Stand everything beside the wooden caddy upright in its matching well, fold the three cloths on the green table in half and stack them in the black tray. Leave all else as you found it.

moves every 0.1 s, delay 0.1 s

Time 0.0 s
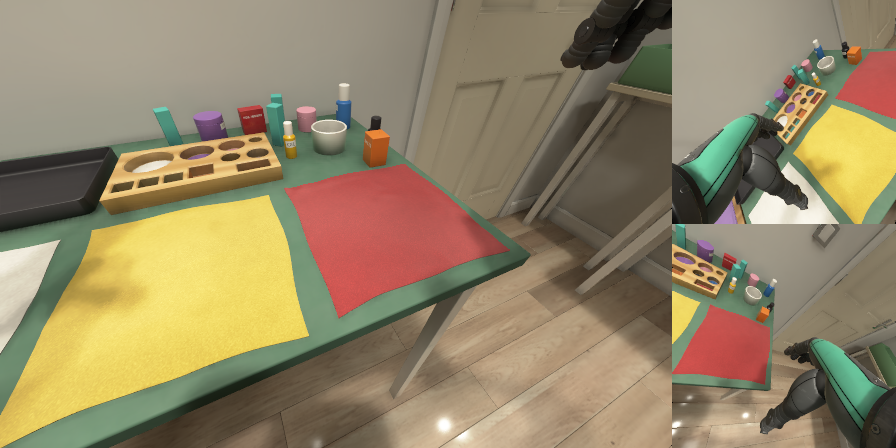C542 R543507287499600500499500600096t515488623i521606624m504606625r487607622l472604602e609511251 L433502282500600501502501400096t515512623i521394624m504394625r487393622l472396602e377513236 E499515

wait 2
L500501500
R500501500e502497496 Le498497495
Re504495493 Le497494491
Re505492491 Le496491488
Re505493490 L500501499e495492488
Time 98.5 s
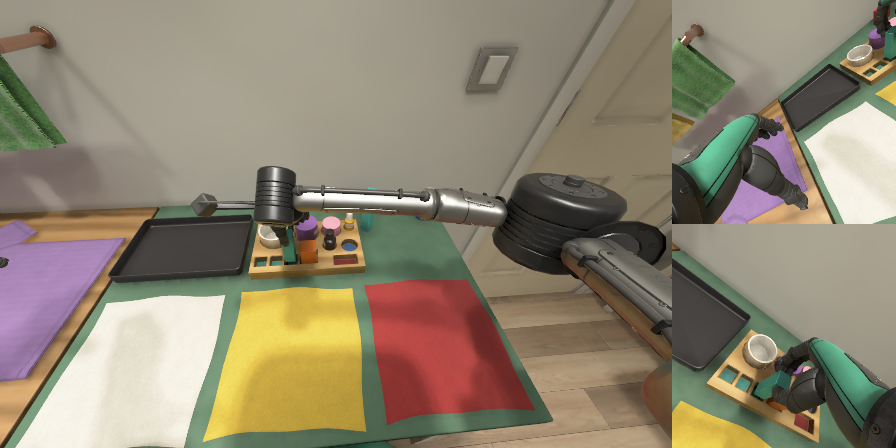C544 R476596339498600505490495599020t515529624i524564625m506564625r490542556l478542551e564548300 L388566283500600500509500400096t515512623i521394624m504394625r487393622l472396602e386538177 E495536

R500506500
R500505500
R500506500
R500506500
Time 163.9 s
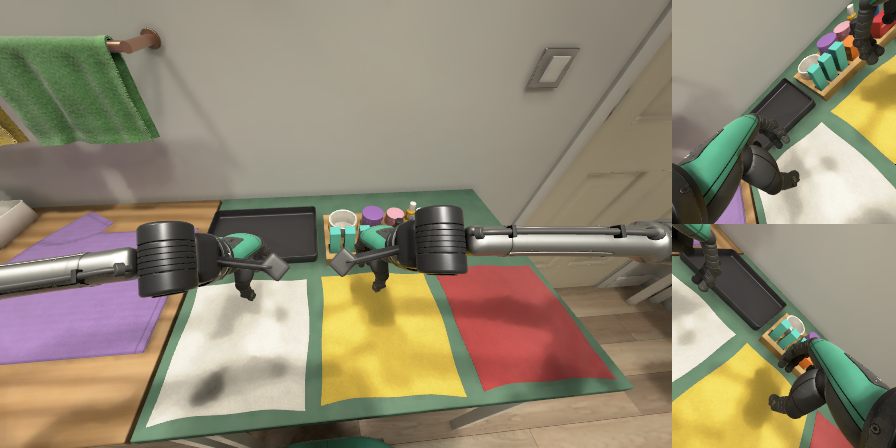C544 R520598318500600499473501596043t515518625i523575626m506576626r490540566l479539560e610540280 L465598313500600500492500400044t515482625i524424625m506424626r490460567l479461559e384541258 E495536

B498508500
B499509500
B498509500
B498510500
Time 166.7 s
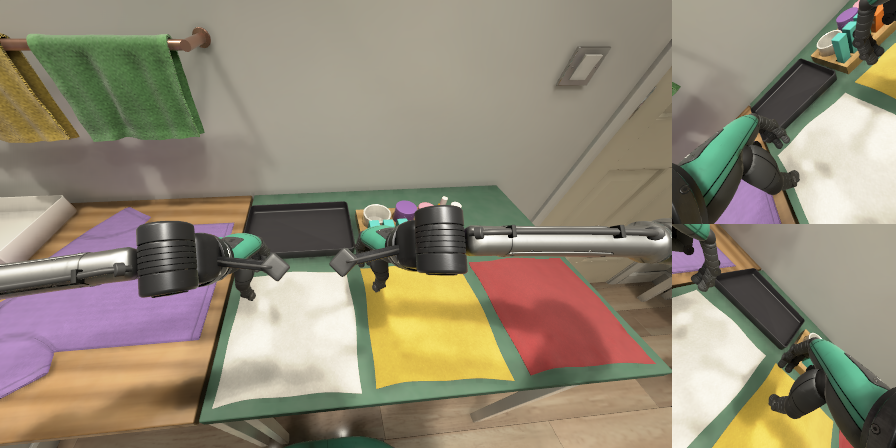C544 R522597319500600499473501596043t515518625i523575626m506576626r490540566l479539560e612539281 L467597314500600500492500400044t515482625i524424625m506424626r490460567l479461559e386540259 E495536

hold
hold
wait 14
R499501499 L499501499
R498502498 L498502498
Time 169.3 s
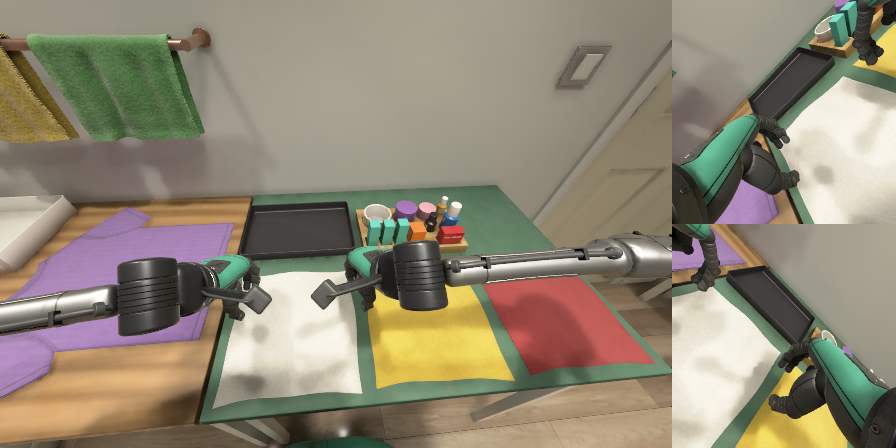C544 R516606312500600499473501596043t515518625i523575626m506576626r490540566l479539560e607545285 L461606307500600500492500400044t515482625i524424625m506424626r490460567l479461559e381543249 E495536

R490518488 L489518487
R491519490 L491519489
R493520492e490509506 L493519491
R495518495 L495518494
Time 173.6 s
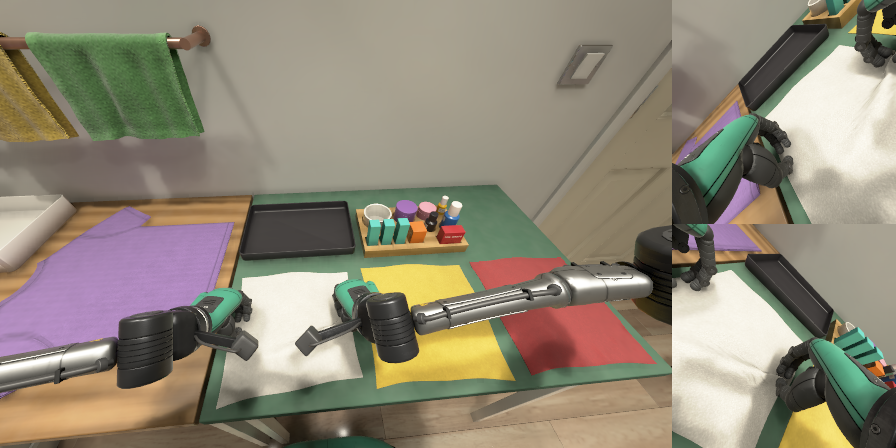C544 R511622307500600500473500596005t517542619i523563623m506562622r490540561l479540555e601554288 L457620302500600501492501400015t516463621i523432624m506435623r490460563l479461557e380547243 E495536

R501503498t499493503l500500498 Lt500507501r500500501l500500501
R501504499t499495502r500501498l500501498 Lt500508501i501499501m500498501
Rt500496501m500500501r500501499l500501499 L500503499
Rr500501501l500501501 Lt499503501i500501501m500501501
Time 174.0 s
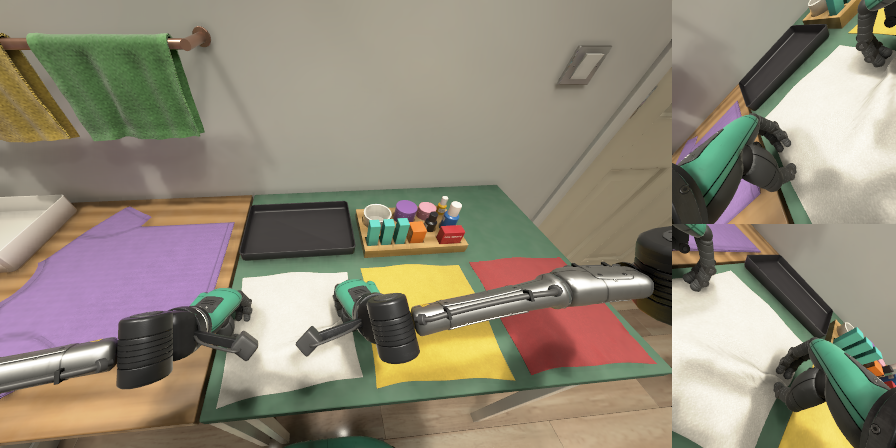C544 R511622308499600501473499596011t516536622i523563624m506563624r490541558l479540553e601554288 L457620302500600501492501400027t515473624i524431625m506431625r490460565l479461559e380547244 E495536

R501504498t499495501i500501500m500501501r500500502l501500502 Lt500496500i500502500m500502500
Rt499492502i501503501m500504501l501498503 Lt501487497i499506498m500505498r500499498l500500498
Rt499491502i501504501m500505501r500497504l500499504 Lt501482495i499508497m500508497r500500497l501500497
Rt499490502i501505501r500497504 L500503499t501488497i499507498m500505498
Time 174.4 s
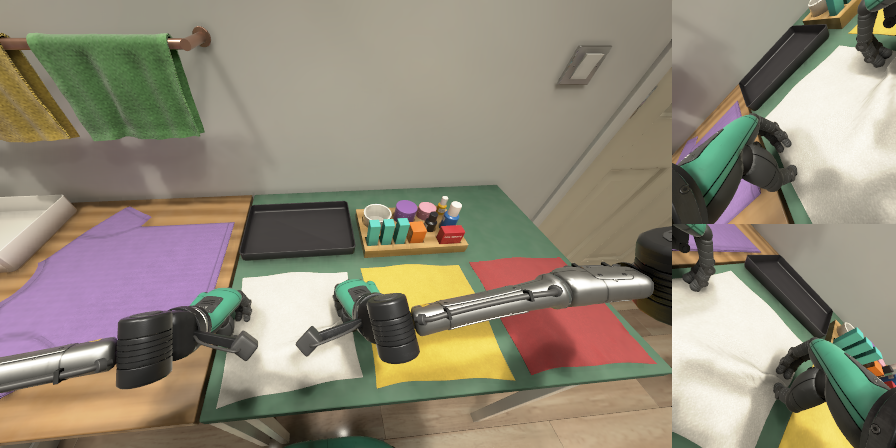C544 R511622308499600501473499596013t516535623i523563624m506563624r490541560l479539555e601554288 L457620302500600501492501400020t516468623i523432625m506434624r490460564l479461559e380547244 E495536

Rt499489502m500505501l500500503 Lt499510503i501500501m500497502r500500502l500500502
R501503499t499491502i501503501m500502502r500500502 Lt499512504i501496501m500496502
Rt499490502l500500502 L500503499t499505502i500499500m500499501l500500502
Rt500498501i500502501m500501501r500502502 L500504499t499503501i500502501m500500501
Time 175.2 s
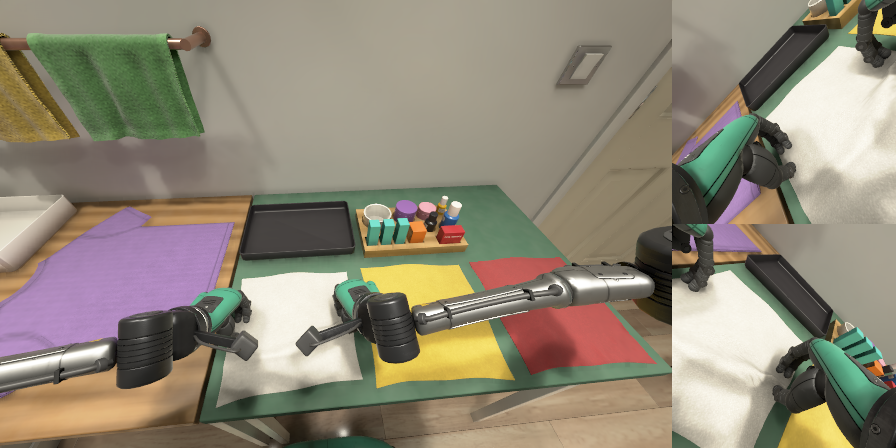C544 R511622307500600500473500596017t515532623i523564625m506564624r490540564l478539558e601554288 L457620302500600501492501400020t515470624i523434626m506436625r490460566l479461559e380547244 E495536

Ri499493498r500500497 Lt501483495i499510497m500508497r500500497l500500497
Rt500504499i499495499m500497500r500500497l500501498 L500503499l501500497
R501503498t500499501i500497500m500500501r500500497l500500498 Lt500494498i499507498m500503499r500500497
Rt499496502i500499500m500501501l500500498 Lt499514504i501499501m500495502r499500502l500500502
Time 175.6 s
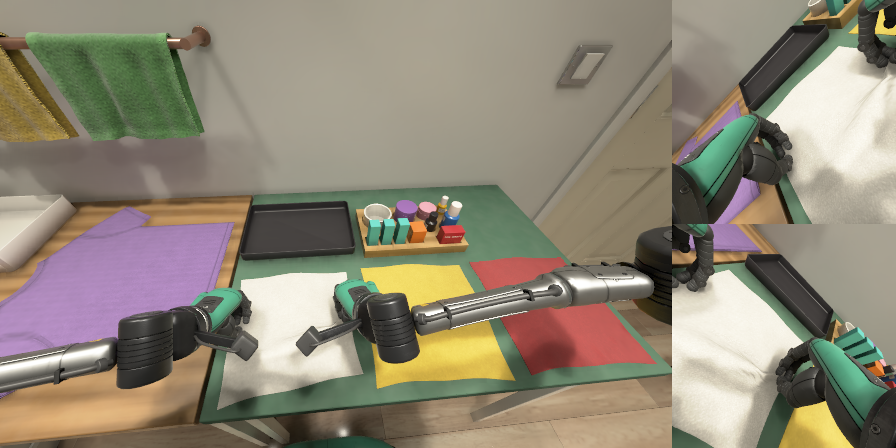C544 R511622307500600500473500596000t516546620i523559624m506558622r491540560l479540555e601554287 L457620302500600501492501400000t516456621i523438624m506442623r491460563l479461557e380547243 E495536

R500500500500500500500t499495502i500499500m500502501r499501498l500501498 L500500500500500500500i501496502l500500502
Rm500501501 Lr500500502
Rr500501499l500501499 Li501496501m500497501r500500502l500500501
Rr500502499 Lt500505501i501496501l500500501
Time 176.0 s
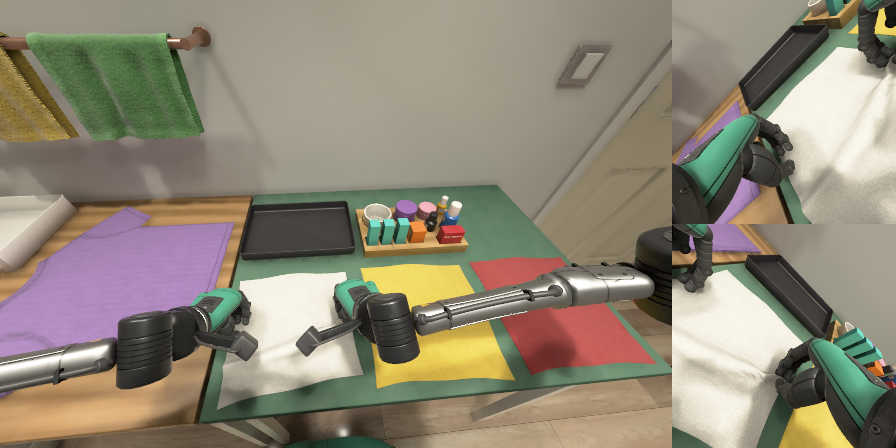C544 R511622308499600501473499596002t516542622i523559624m506559624r490541557l478541552e601554288 L457620302500600501492501400013t515466624i524439625m506438625r490460565l479461559e380547243 E495536

Lt500505501r500500501
Rt500499501 Lt500506501
Rt501507498i500496499m500497499r500500501l500500501
Rt502517493i499491497m499492496 L500501500t500505501i500496501
Rt503521490i498489496m499489495l501500500 L500500500m500499501
Ri498489496r500501499 Lt500505501m500498501
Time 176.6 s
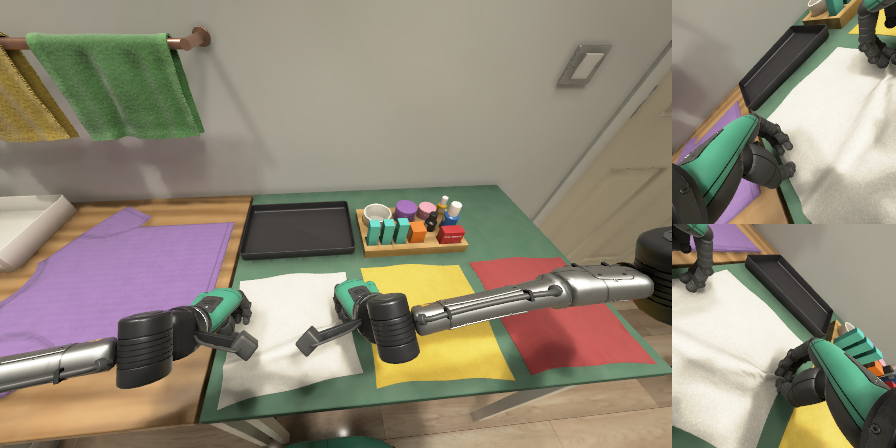C544 R511622307499600501473499596000t516544621i523557624m506557623r490542557l478542552e601554288 L457620302500600501492501400017t515469624i524437625m506437625r490460566l479461560e380547243 E495536

Rl500500499 Lt500505501i500496501
Rt503519490l500500499 L500499500i500498500
Rt503520490i498489496m500492496 L500498500t500504500i500496500m500497500
L501497500t500501500i500499500m500499500
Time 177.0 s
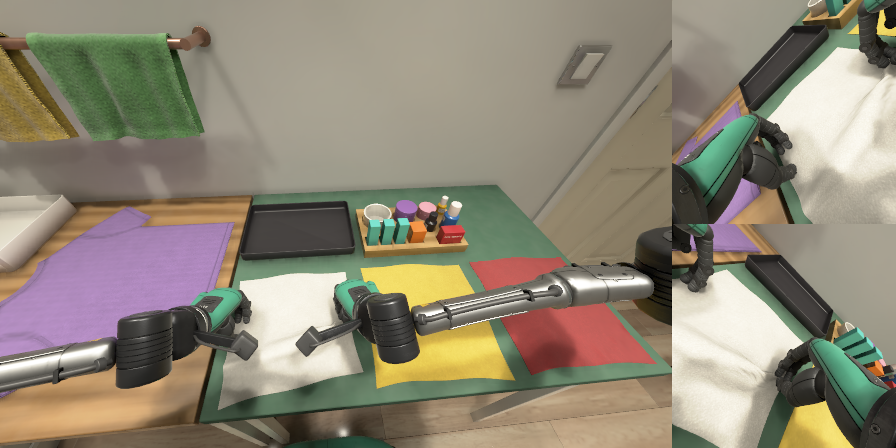C544 R511622307499600501473499596000t516545621i523557624m505555623r490543557l478542552e601554288 L457620302500600501492501400023t515473625i524434626m506436626r490460566l479461560e380547243 E495536

L501497499t500500499m500498499
Ri498488495m500491496 L501497499t500498499i500502499m500500499
L500497499499500500500t500502500i500497500m500496500
L501497499t500499500i500499499m500499500
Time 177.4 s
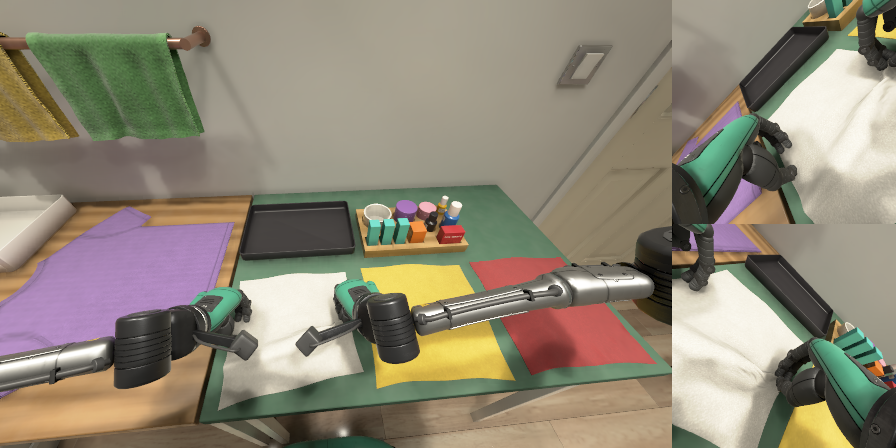C544 R511622307499600500473499596000t516545621i523557624m506555623r490543556l478542551e601554287 L457619302500600501492501400025t515474624i524434626m506434625r490460566l479461560e380547243 E495536

Ri498488496 L501497499t500505500i500494500m500494500
Rr499500499 L502498498i500496500
Rt503521490 L502499498t500506500i500495500m500495500
Ri498488495m499491496 L502500498t500504500i500496500m500496500
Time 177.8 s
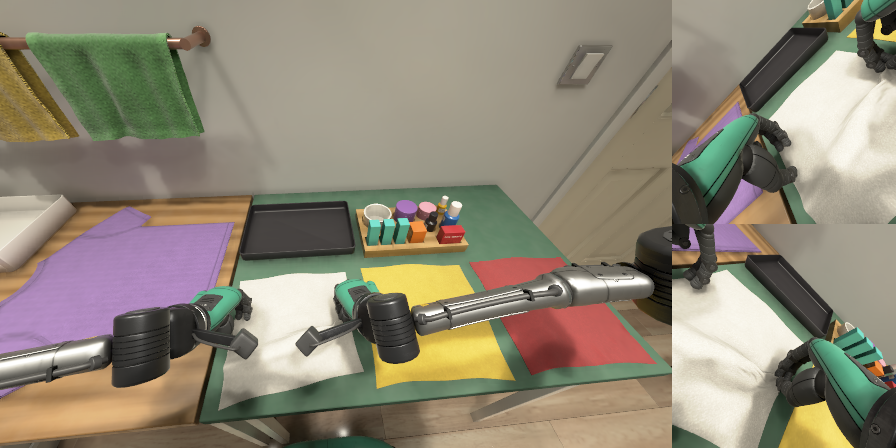C544 R511622307499600501473499596000t516545621i523556624m506554623r490543556l478542551e601554287 L457618301500600500492500400033t515477624i524429625m506429625r490460566l479461560e380546243 E495536

L502500498t500505500i500496500m500496500
L502499497i500495500m500495500
Ri498487495m499490495 L502500497t500505500i500496500m500496500
L501501498t500509500i500492500m500492500
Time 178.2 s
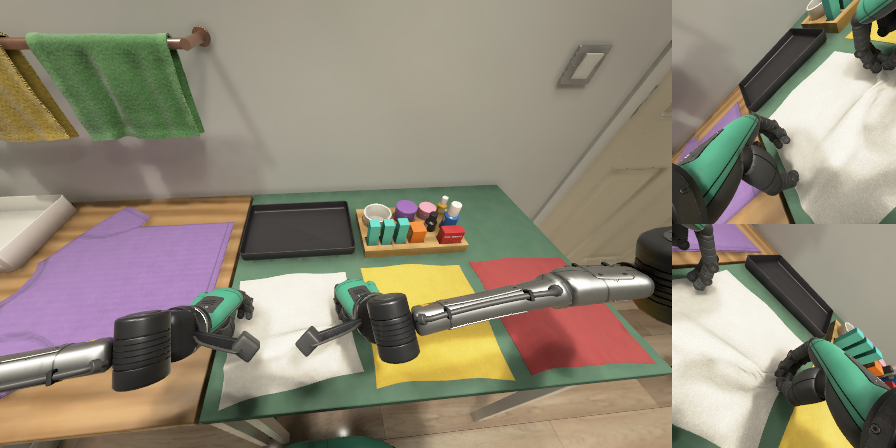C544 R511622307499600501473499596000t516545622i523556625m506554623r489543556l478542551e601554288 L458618300500600500492500400045t515483624i524423625m506423625r490460566l479461560e380547244 E495536

L501502499t500513500i500488500m500488500
L501502500t500512500i500488500m500488500
L500502500
Rt503522489
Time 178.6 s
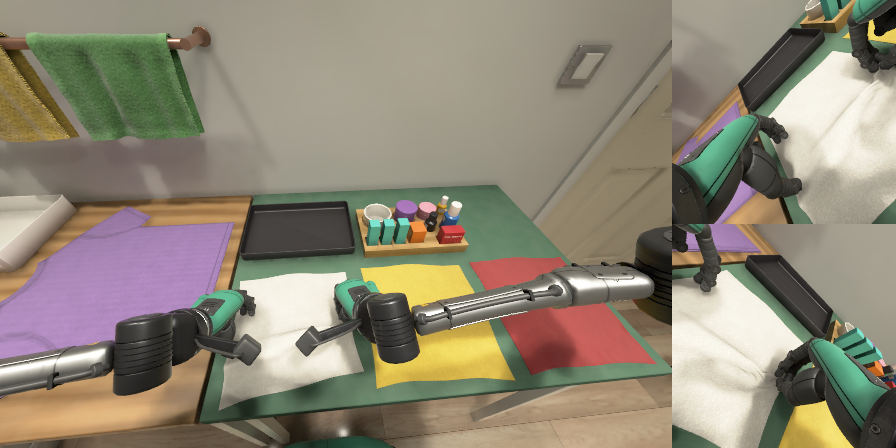C544 R511622307499600501473499596000t516545622i523556625m505554623r489543556l478542551e601554288 L459618300500600500492500400068t515495624i524411626m506411625r490460566l479461560e380547244 E495536

L500501500
hold
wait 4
L500501500
L500503500
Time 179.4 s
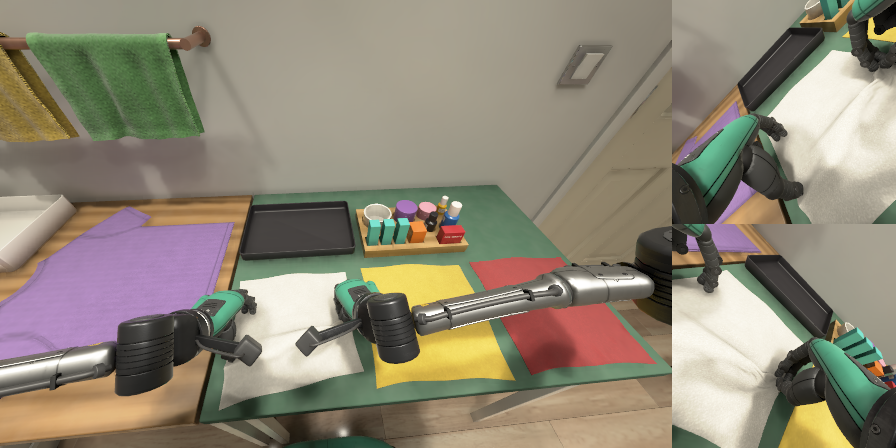C544 R511622307499600501473499596000t516545622i523556625m505554623r489543556l478542551e601554288 L459619300500600500492500400075t514498624i524409625m506408625r490460566l479461560e380547244 E495536

L500504499
L500504499
L500504500
L500504500
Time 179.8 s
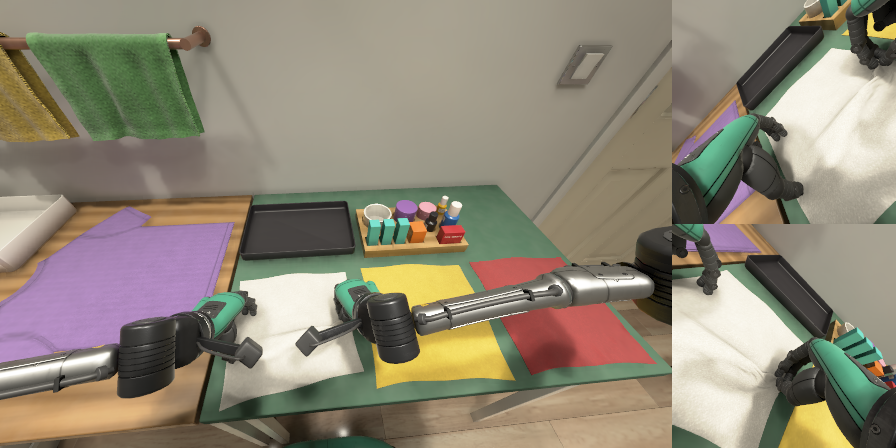C544 R511622307499600501473499596000t516545622i523556625m505554623r489543556l478542551e601554288 L459620300500600500492500400075t515498624i524409625m506408625r490460566l479461560e380548244 E495536

L500505500
L500504500
Lt501499500
Lm500499501
L499503499
Li500498500
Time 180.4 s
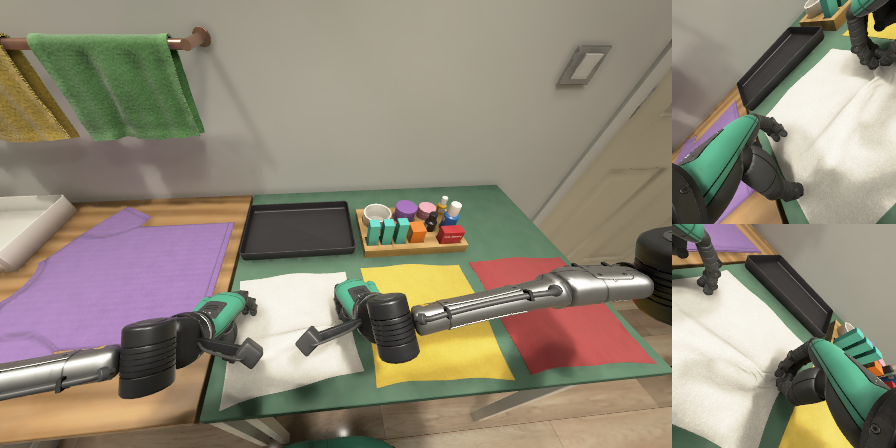C544 R511622308499600501473499596000t516545622i523556625m505554623r489543556l478542551e601554288 L459620300500600501492501400075t514499624i524409625m506409625r490460566l479461560e380548244 E495536

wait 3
L500504500
L500503500500500500500m500499501
L500503500501500500500t501499501
Lt502498501
Li500501500m501498501
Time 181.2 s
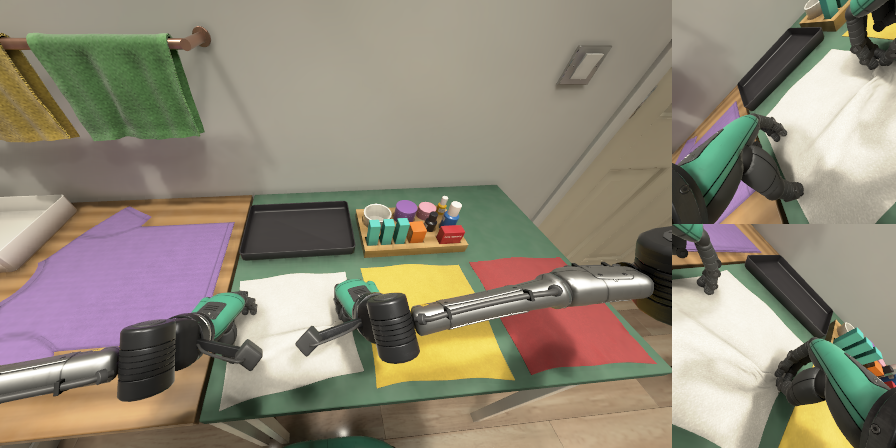C544 R511622308499600501473499596000t516545622i523556625m505554623r489543556l478542551e601554288 L459620300500600502492502400076t514499624i524408625m506409626r490460566l479461560e380548244 E495536

hold
Lt501497500m500501500
Lt501492500i500503500m500504499r500500498l500499498
Lt501489500i500505500m500506499r500500497l501500497
Lr500500497l501500497
L499503500t501491500r500500497l501500497
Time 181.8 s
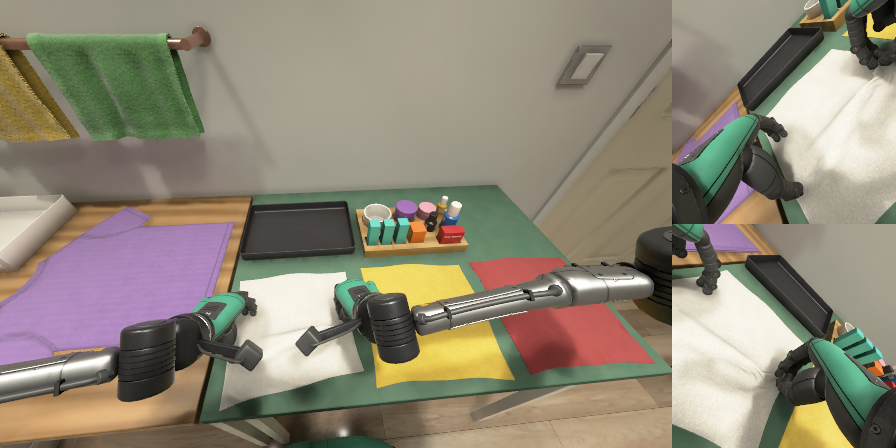C544 R511622308499600501473499596000t516545622i523556625m505554623r489543556l478542551e601554288 L459620300500600501492501400071t514497624i523412625m506412625r490460564l479461557e380548244 E495536

Lt501493500r500500497
Lt501494500l500499498
Lt501495500r500499499
L499502501500500500500m500501500l500499500
L499503501t501496500i500499500m500500501r500500502l500500502
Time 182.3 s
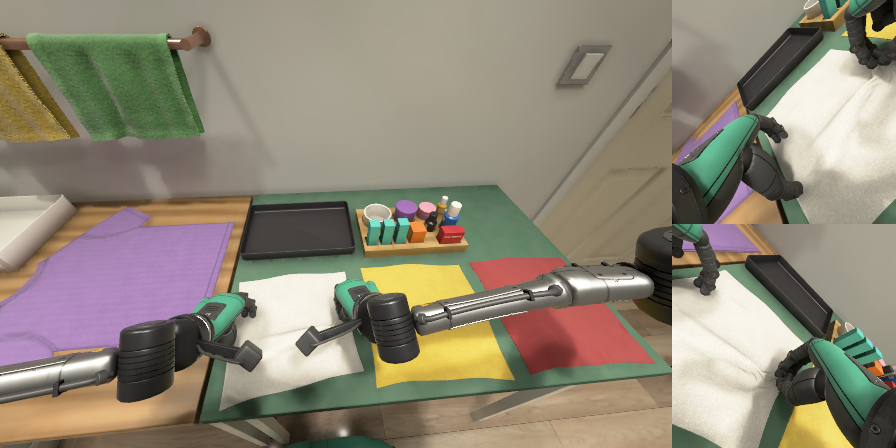C544 R511622308499600501473499596000t516545622i523556625m505554623r489543556l478542551e601554288 L459620299500600501492501400069t514497624i524413625m506413625r490460561l479460554e380548244 E495536

Lt501498500m500499500r499500504
Lt500497500i500501500m500500501r500501505l500501505
Lr500500502l500500502
Lt500496501r500500502l500501503
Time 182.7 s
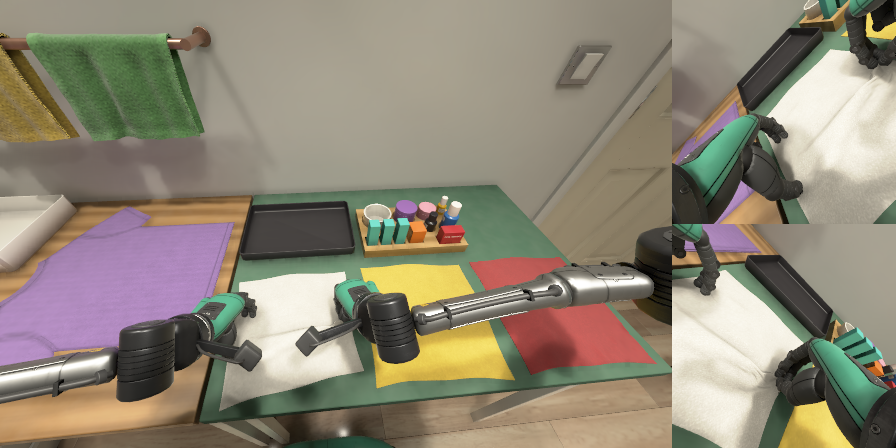C544 R511622308499600501473499596000t516545622i523556625m505554623r489543556l478542551e601554288 L459620300500600501492501400068t515496624i524413625m507413625r490460565l479460558e380548244 E495536

Lt500495501m500501500
Lt501486500i500505500m500505499r500500499l501500500
Lt501477499i499510500m499510499r500500497l501500497
Lt502468496i499513499m499514498
Lt502467495i499515499m499513498r500500497l501500497
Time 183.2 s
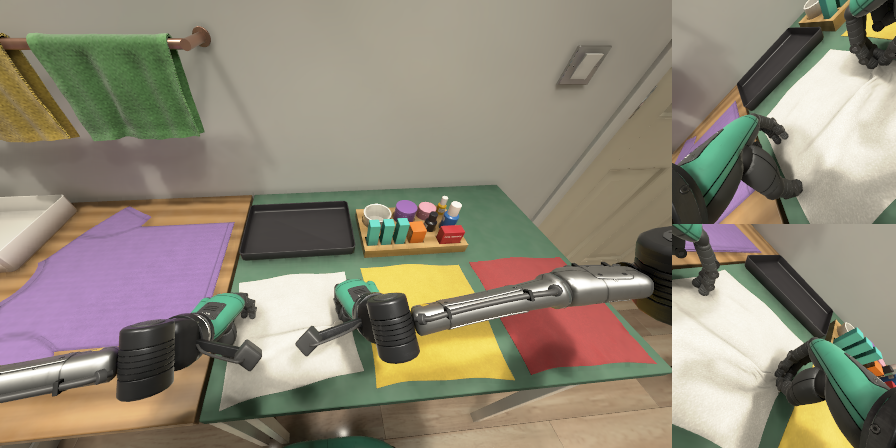C544 R511622308499600501473499596000t516545622i523556625m505554623r489543556l478542551e601554288 L459620299500600501492501400061t515493624i524416625m506418624r490460565l479461558e380548244 E495536

Lt502475495i500512498m500509498
Lt501492498i500506499m500503500l500500499
Lt499510502i500499500m500496501r500500501l500500501
L500502498t499521505i500494501m500490503r500499503l500500503
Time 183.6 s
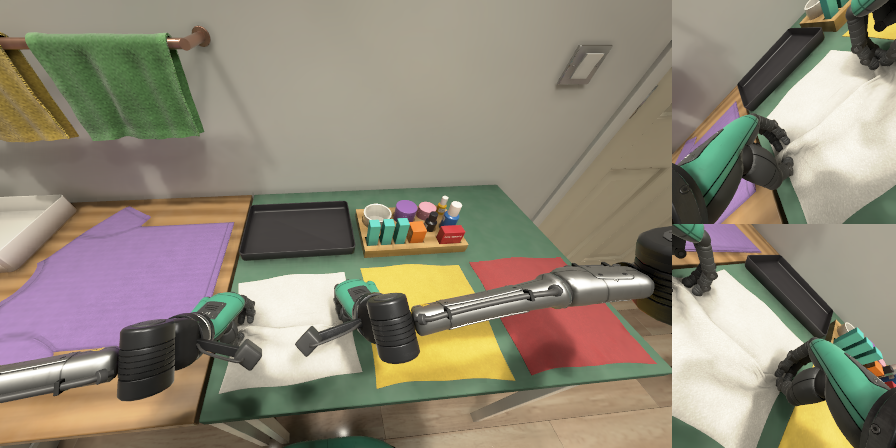C544 R511622307499600500473499596000t516545622i523556625m505554623r489543556l478542551e601554287 L459621300500600502492502400019t516462620i523427624m506431622r490460562l479461556e380548244 E495536

Lt499522504i500493501m501490502r500499504l500500504
Lt499516502i501493501r500500502l500500502
Lt499515501r500500502l500500501
Lt500516501i501496501m500498501
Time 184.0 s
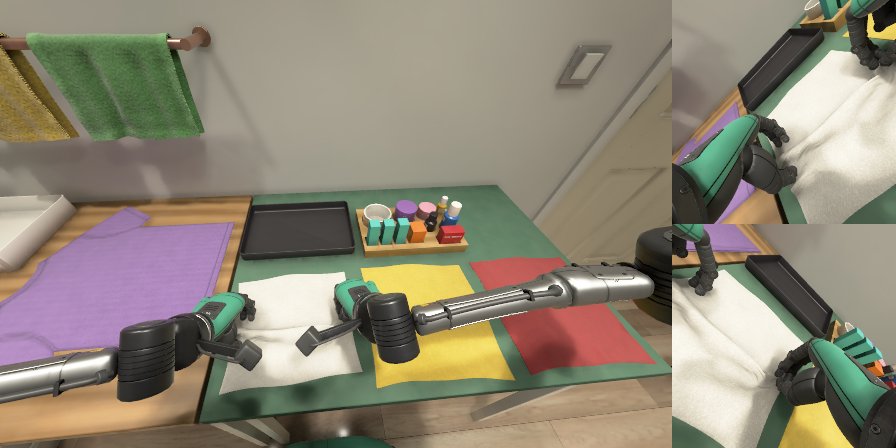C544 R511622307499600501473499596000t516545622i523556625m505554623r489543556l478542551e601554288 L459620300500600502492502400042t515478624i524420625m507421625r490459565l479461559e380548244 E495536

Lt500515500i500497500
Lt500514500m500498500
Lt500508500i500499499m500499500
Lt500495501i500502500m500502500r500500499
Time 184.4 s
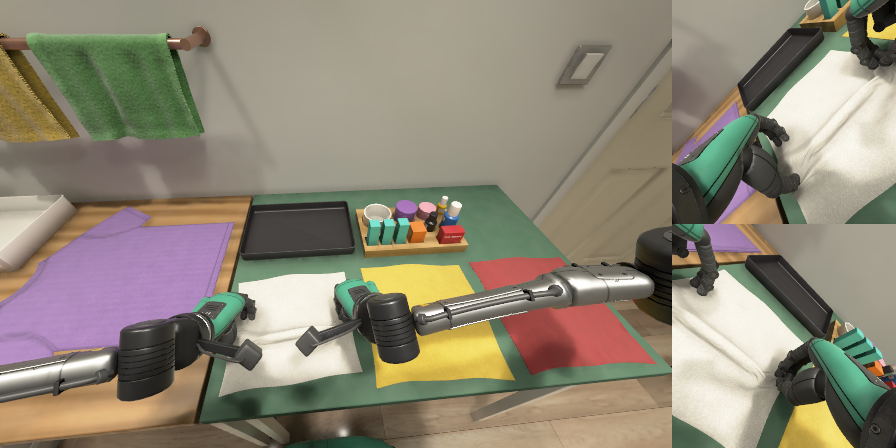C544 R511622307499600501473499596000t516545622i523556625m505554623r489543556l478542551e601554288 L459620300500600502492502400054t515488624i524419626m507420625r490459566l479461559e380548244 E495536

Lt501486499i500506499m500506499r500500497l500500498
Lt502477497i499510499m499510498
L499504500t502475496i499510499m499510498r500500497l501500497
L499503502500500500500t503473494i499510499m500509498r500500497
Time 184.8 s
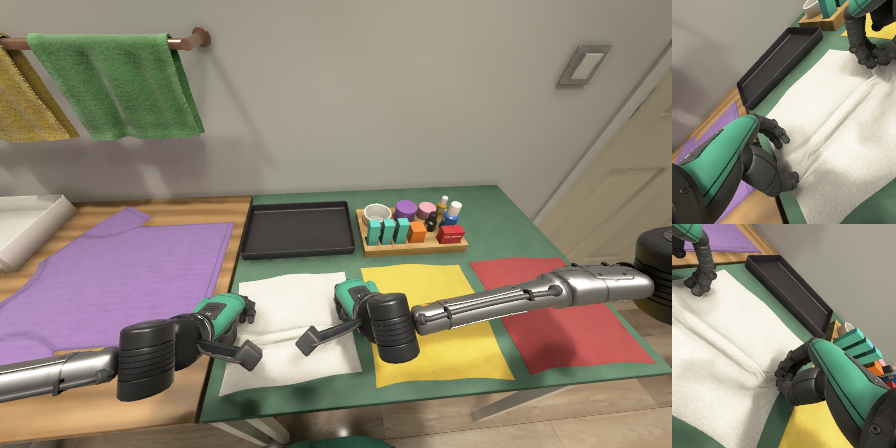C544 R511622308499600501473499596000t516545622i523556625m505554623r489543556l478542551e601554288 L459620299500600501492501400037t515479624i523426624m506427624r490459564l479461558e380548244 E495536

Lt501486497m500506499l501499498
Lt500499501m500504501r500500497l500500498
Lt499506503i500504500m500501501l500500498
Lt499507503i500503501m500500502r499500497l500500498
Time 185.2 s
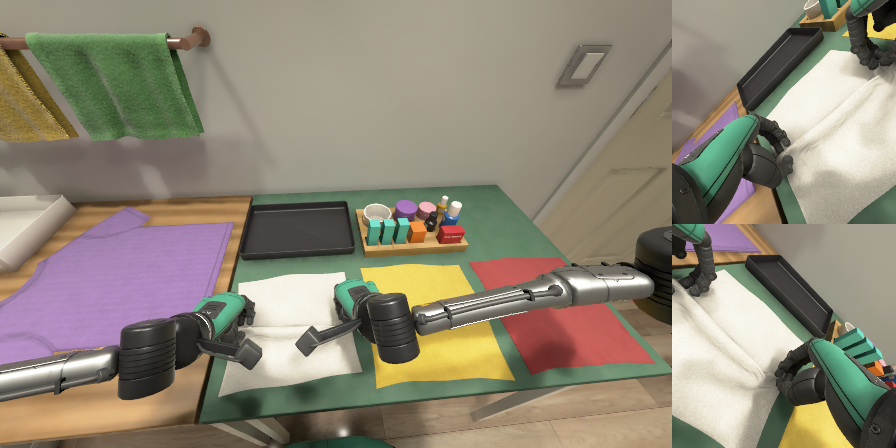C544 R511622307499600501473499596000t516545622i523556625m505554623r489543556l478542551e601554287 L459621300501600501492501400014t516461621i523430624m506434623r491460560l479460555e380548244 E495536

Lt499506502l500499498
Lr499499499l500499499
Lt500503501i500503500r500499501l500500501
Lr500499502l500500502
Lt500499500i500504500m500501500r500500503l501501503
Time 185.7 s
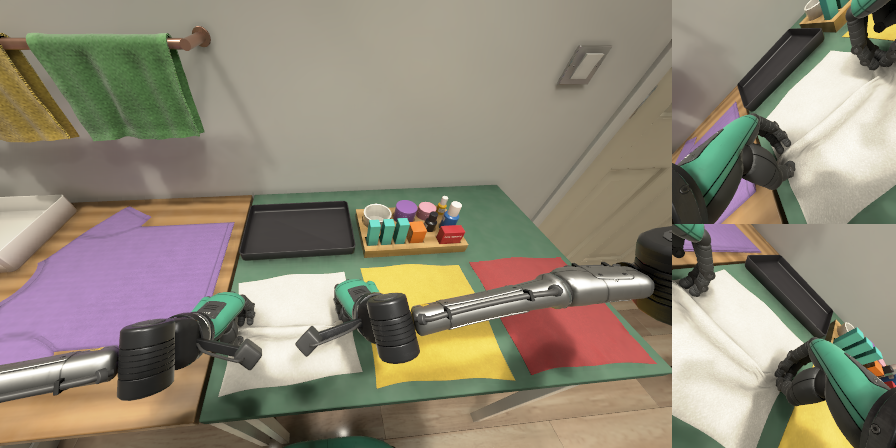C544 R511622307499600501473499596000t516545622i523556625m505554623r489543556l478542551e601554288 L459620300501600502492502400021t515468623i523430625m506434625r490459559l478460553e380548244 E495536

Lt501492498i500507499m500504499r500500501l501500501
Lt501486496i499511498m500507498r500499499l500500499
L500503498r500499497l500499498
Lt501487495i498513496m500507497l500499498
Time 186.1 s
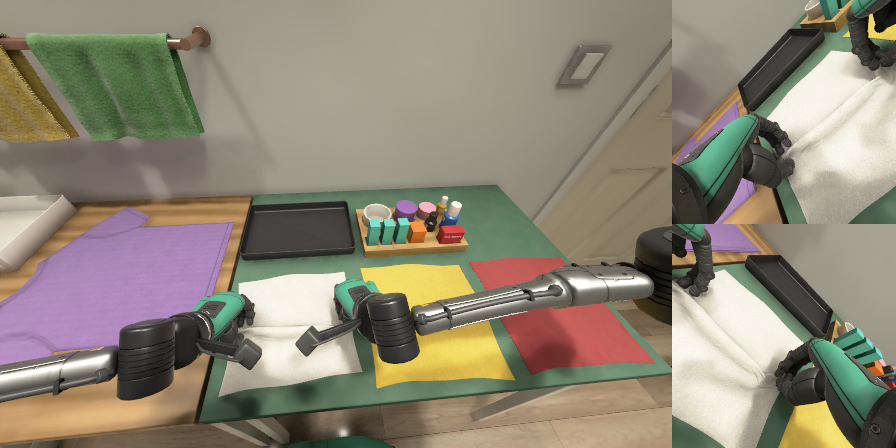C544 R511622307499600501473499596000t516545622i523556625m505554623r489543556l478542551e601554288 L459620300501600502492502400012t516462622i524432626m506438624r490459561l479460555e380548244 E495536

Lt501487495i499513496m500508497r500499497l501499498
Lt501487494i499512496m500508497l500499498
L499502499t502487494
Lt502486494i498512497m499509497r500499499
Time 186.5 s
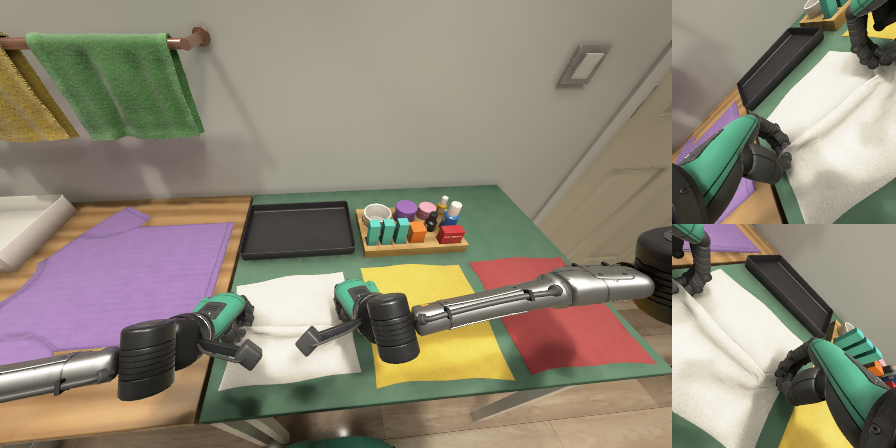C544 R511622307499600501473499596000t516545622i523556625m505554623r489543556l478542551e601554288 L459621300500600501492501400000t517454620i523439624m506443623r490457557l478458552e380548244 E495536

L500503499t501486493i498512496l500500499
hold
Lt501487495i498512497
Lt502484493i498513496m500509496
L499502499m500510496
Lt502482491i498514495
Lm499511495
hold
Li498514495
hold
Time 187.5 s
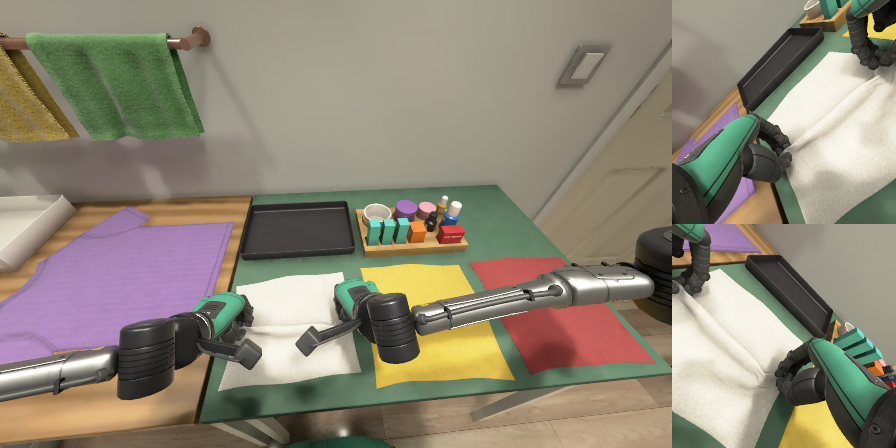C544 R511622307499600501473499596000t516545622i523556625m505554623r489543556l478542551e601554288 L459620300501600501492501400000t516454621i523440625m505445624r490457556l478458551e380548244 E495536

Li498515495
Lt502481491
hold
L500503498i498515494m500511495
hold
R500500500 Lt502480490
L500502499
R500498501 L500501499
R500497501 L500499500
R500495502 L499497501m499512494
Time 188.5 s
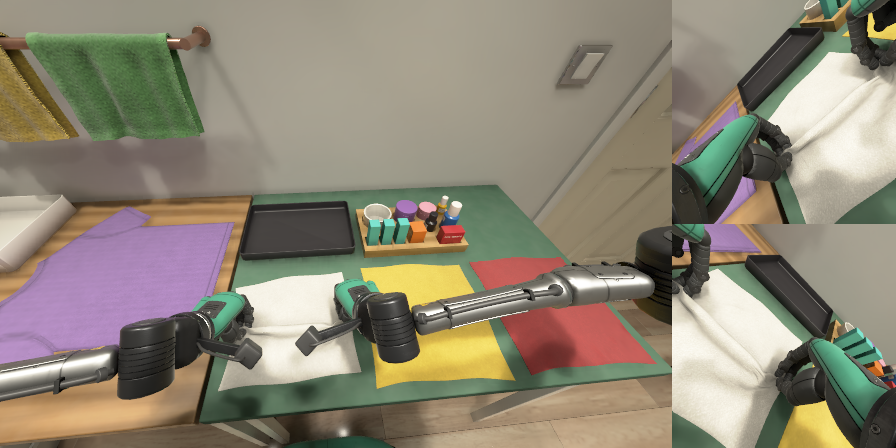C544 R511621307499600500473500596000t516545622i523556625m505554623r489543556l478542551e601554287 L459620300500600501492501400000t517454621i524441625m506445624r490457556l478458551e380548244 E495536

R500494502 L499495502
R500492502 L500493503
R500492502 L500493503
R500492502 L500493502
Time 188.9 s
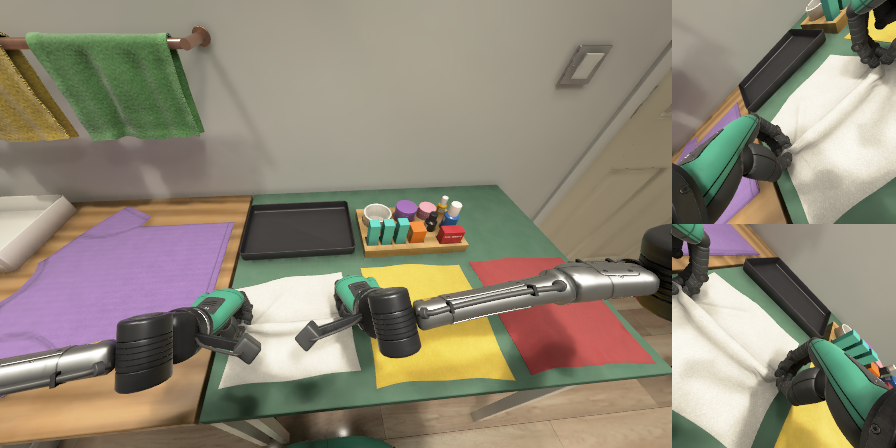C544 R511619308499600501473499596000t515545622i523556625m505554623r489543556l478542551e601553288 L458618301500600501492501400000t517454621i524442625m505445624r490457556l478458551e380547244 E495536

R500493501 L500493502499500500500
R500493501 L500492503
R500493501 L500492503
R500492502 L500493503
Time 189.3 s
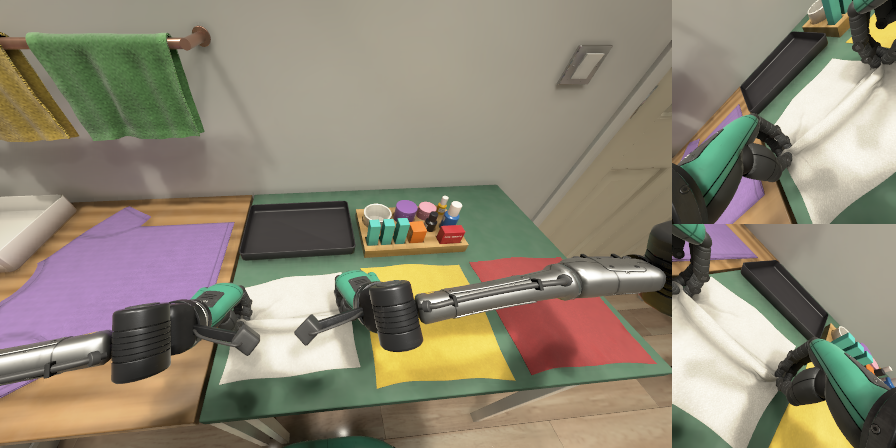C544 R511616309499600501473499596000t515545622i523556625m505554623r489543556l478542551e602551288 L458615302500600500492500400000t517454621i524442625m505445624r490457556l478458551e380546244 E495536

R500492502500500499500 L500493503
R500493502 L499493503
R499493501 L499493503
R500494501 L500494502
